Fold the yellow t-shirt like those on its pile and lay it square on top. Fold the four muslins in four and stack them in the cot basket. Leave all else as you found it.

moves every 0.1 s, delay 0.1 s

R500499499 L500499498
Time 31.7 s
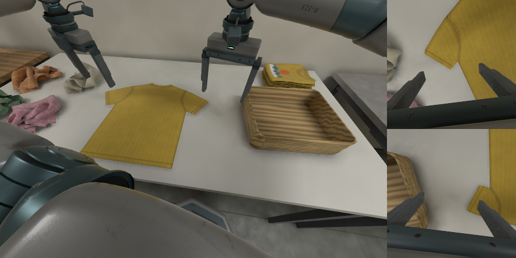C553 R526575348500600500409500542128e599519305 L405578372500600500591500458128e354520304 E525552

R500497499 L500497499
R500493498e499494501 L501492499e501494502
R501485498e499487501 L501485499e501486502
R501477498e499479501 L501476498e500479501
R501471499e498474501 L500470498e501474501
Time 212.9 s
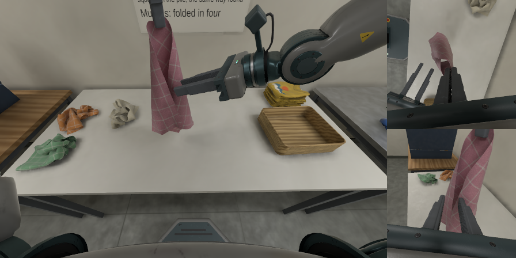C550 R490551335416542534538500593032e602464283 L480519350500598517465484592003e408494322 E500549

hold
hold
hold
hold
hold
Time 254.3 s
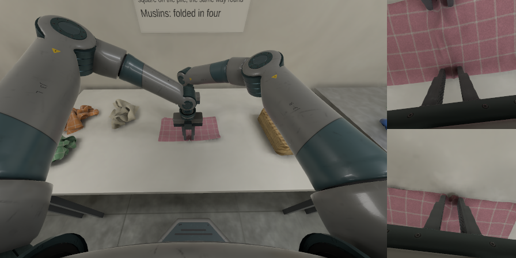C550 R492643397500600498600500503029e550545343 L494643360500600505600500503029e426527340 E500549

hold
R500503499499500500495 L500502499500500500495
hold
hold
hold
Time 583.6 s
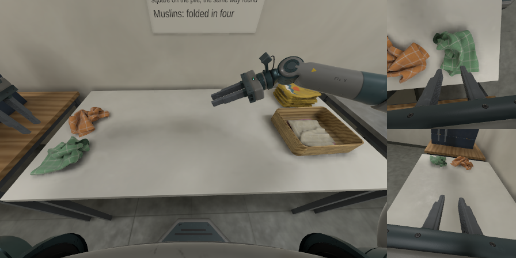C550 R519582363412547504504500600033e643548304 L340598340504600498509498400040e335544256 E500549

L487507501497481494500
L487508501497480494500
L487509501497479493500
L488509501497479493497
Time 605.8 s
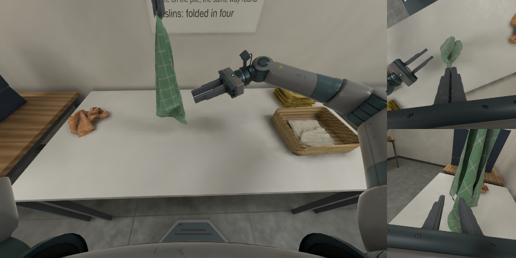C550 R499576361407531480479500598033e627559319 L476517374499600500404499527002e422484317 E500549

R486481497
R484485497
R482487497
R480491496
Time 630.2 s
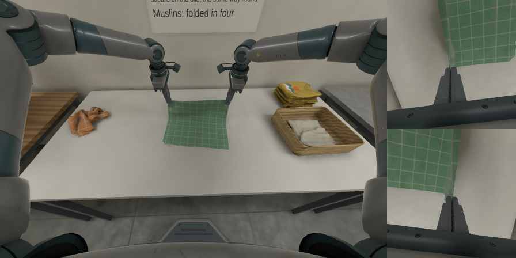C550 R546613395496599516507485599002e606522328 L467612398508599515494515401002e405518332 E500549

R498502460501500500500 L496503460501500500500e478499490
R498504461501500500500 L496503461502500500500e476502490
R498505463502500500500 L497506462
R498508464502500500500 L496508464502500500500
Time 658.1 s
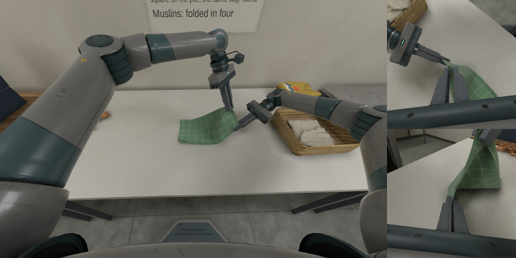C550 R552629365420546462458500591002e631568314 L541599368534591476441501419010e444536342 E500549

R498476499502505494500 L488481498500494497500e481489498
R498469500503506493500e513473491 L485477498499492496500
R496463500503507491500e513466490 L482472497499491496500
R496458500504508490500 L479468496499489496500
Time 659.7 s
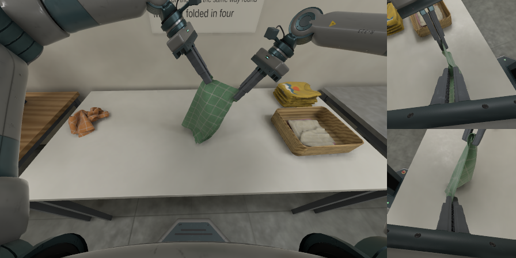C550 R540577362446584492486500599002e636521305 L513560363558581489480501402010e401518330 E500549

R484457492501505486500 L476472491498495498500
R484457492501505485500 L477472491498495498500
R484457492501505485500e464453503 L477473490498495498500
R484457491501505485500 L478473490498495498500
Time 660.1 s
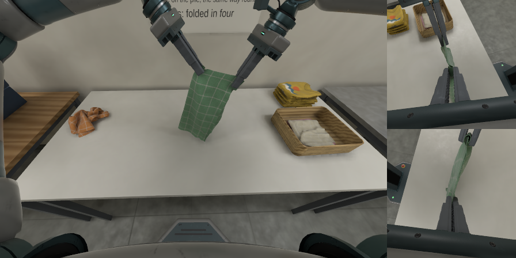C550 R535563359460592496492501600002e628506306 L506551360561579491487499401010e393515326 E500549

R484458490501505485500 L478474489498496498500
R485458490501504485500 L480474490497496498500e484493486
R487460491500503486500 L482476491497496498500
R489462491498503487500 L484479491498497499500
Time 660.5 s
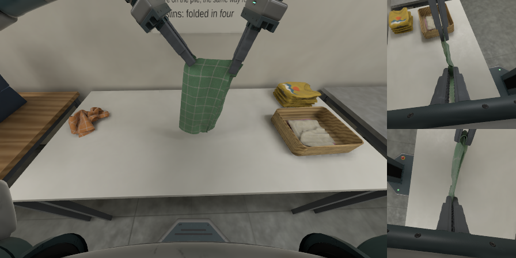C550 R531550357475597499497500600002e615491306 L500543357563577493492497400010e386513321 E500549

R492467492497502488500e461473501 L487482492498498500500
R494471493496501489500 L489485493499498501500
R496477494497500491500 L492487494499499501500
R497481495497500493500 L493490495499499501500
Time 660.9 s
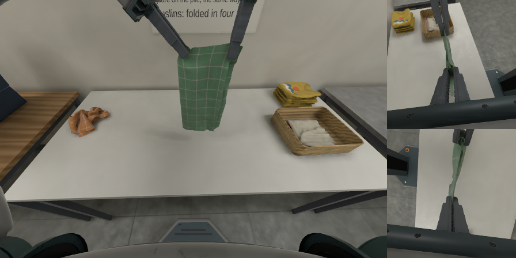C550 R527537354490599496500504600002e602481305 L495536355565576493496495400010e383510317 E500549

R499487496498501495500 L495493496
R500491497
L498498498
R502498499
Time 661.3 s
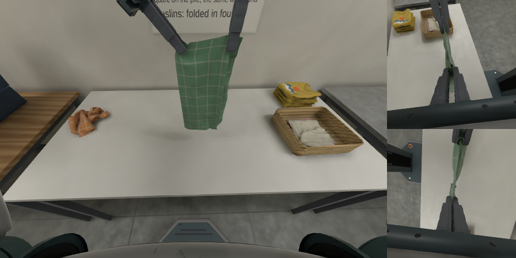C550 R526533353496600494501507600002e595477306 L493534354565576493496494400010e382509316 E500549

hold
hold
hold
hold
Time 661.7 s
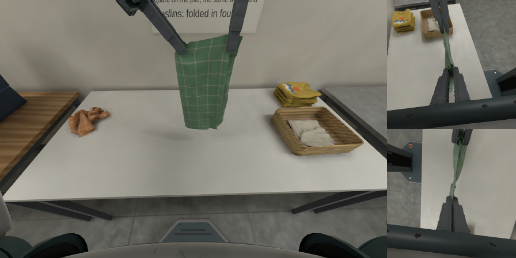C550 R525533353496600493501507600002e595477305 L493533353565576493496494400010e381509315 E500549

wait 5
B500498500
B500492500
B500484500
B500477500
B500470500
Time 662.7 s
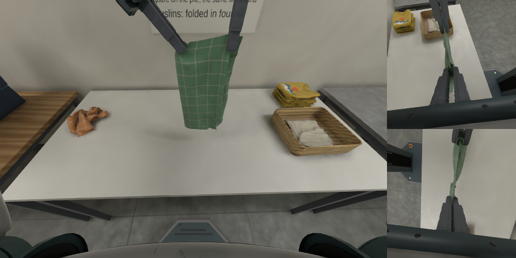C550 R526533353496600493501507600002e596477305 L493533354565576493496494400010e383509315 E500549

B500463500
B500456500
B500450500
B501444500
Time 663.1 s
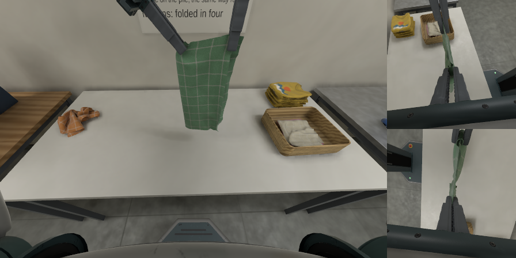C550 R526533353496600493501507600002e596477305 L493533353565576493496494400010e382509316 E500549

B501440500
B500435500
B500432499
B500429500
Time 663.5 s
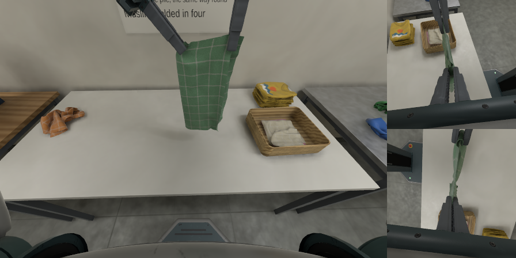C550 R526533353496600493501507600002e595477305 L493533353565576493496493400010e382509315 E500549

B500427500
B500425500
B501424499
B501425499
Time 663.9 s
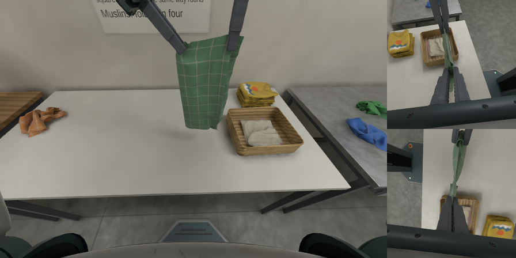C550 R525533353496600494501507600002e595477306 L493533353565576493496494400010e382509316 E500549

B500426500
B500428500
B500430500
B501433500
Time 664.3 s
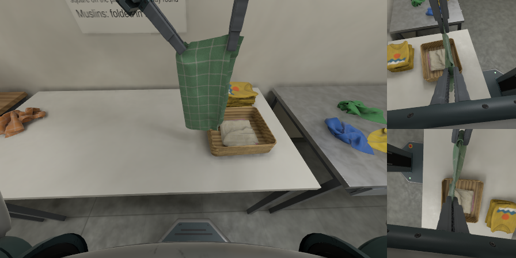C550 R525533353496600493501507600002e595477305 L493533353564576493496493400010e381509315 E500549

B500437500
B500441500
B500447499
B501452500
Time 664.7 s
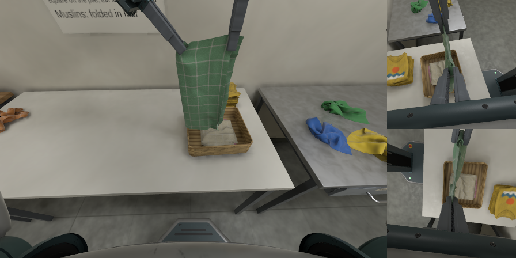C550 R525533353496600493501507600002e594477305 L493534353564576493496493400010e381509315 E500549

B500459500
B500465500
B500473499
B500480500
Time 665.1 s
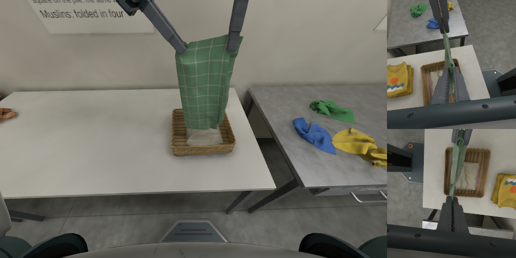C550 R525533353496600493501507600002e594477305 L493533353564576493496493400010e381509315 E500549

B500487500
hold
hold
hold
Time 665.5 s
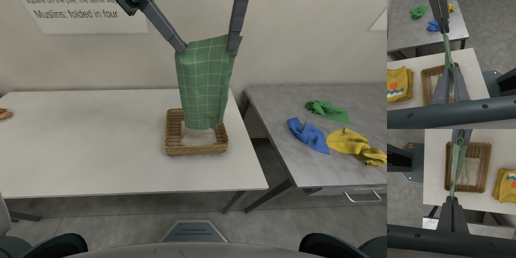C550 R525533353496600493501507600002e594477306 L493533353564576493496494400010e381509316 E500549

hold
hold
hold
R501499499 L501499499500500500500
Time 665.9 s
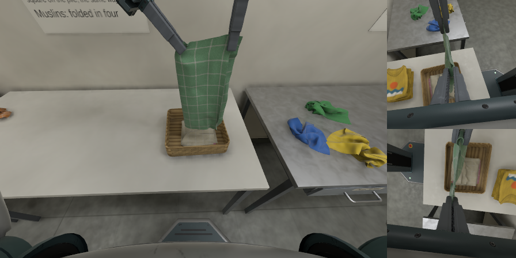C550 R525533353496600493501507600002e595477305 L493533353565576493496494400010e382509315 E500549

hold
hold
R501500499
hold
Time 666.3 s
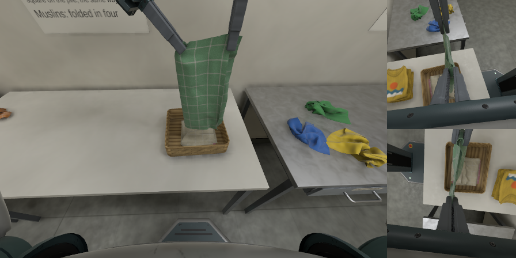C550 R525533353496600493501507600002e594477306 L493533353565576493496493400010e381509315 E500549

hold
hold
R501501498 L500502497
R500503497 L499504496
R499507494500499500500 L498507493500499501500
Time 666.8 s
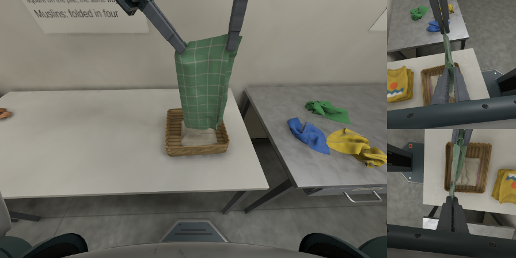C550 R525533353496600493501507600002e594477306 L493533353565576493496493400010e381509315 E500549

R498511492500498500500 L498511489500498501500
R497516490500497500500 L497516486500497501500
R497520488500496500500 L497521483500496501500
R498525485500496500500 L498525482
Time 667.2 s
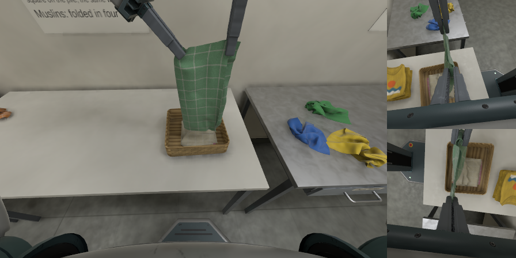C550 R524536351497600493499507600002e595478306 L492537351565576494499493400010e379510314 E500549

R499528483 L499528481500498501500e488508494
R500531483 L500531482e489509495
R501531486499499501500e509508503 L501532485
R501532494 L501532494
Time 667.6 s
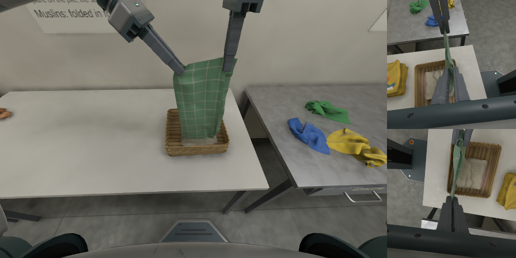C550 R524545346497600494496506600002e598480306 L492546345564576496502493400010e374513311 E500549

R501531503 L500531504500500500500
R500528514500500500500 L499528514
R500524521 L499525521
R499520526501500500500 L499520525501499500500
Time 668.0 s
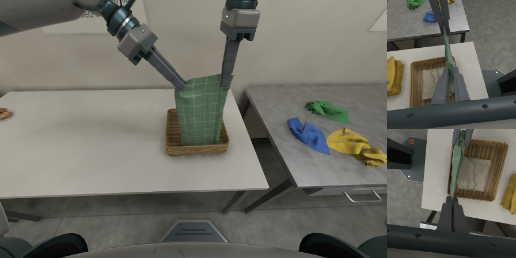C550 R524556347497600493495507600002e600483310 L492557345564576496502493400010e372518313 E500549

R499517528 L499516528
R499515530502500500500e489512515 L499514530502499501500e509509511
R499514531e488512515 L499513532e510508511
R500514531502500500500e488512515 L499514532e510509511
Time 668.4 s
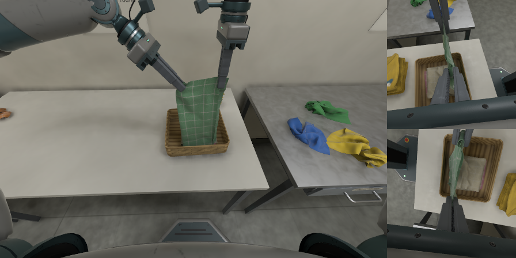C550 R523563356497600493495507600002e597488315 L491563355565576497502494400010e374523316 E500549

R499514531502500500500 L499515531502499500500e509512511
R499515531503501500500 L499515530e509513511
R499515530 L499516530503499500500e510512511
R499516529503500501500 L499515530e511511511
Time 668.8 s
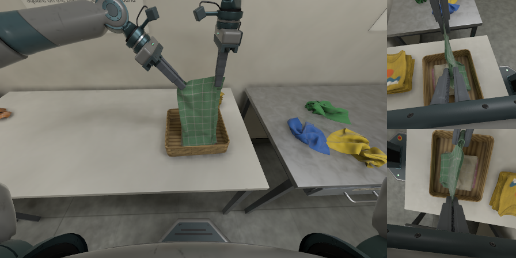C550 R522568367497600495495505600002e593492320 L491569366564576498503495400010e377526319 E500549

R500516529 L499517529503499500500
R500517529503500500500 L499517528
R500518528 L499519528502499501500
R499520527503500500500 L499520527502499501500
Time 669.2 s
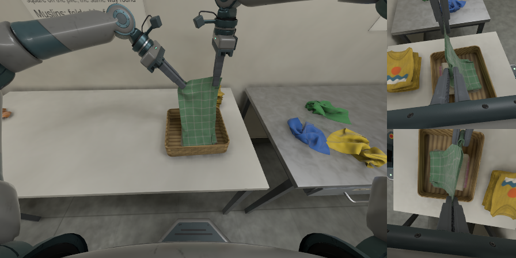C550 R522574378496600497495503600002e589497324 L490574376565576501503498400010e380530323 E500549

R499521526 L499521526
R500523523 L499523524e512513510
R500525521 L499525521
R500527518 L499527519
